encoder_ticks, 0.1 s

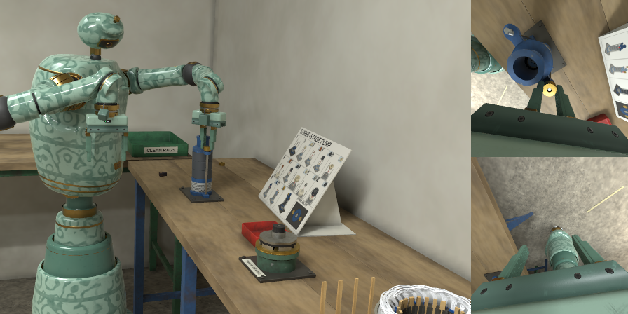R joints 138 101 -114 131 146 -137 144, 293 -431 1067, 0 -1 -100, -86 -50 0, 86. L joints 108 3 -100 74 -108 102 -67, 496 -29 1046, -1 0 -100, 96 -27 -1, 24. Torso joints 340. Base. Camera 926 -1900 1412, -17 96 -20, 98 18 5
3617,3195,747,3539,3714,495,3683,86,3278,2084,913,2896,817,3210,1281,24,340,0,0,2048

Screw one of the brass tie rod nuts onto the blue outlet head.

3617,3196,747,3539,3714,495,3682,86,3292,2081,893,2897,849,3186,969,0,340,0,0,2048
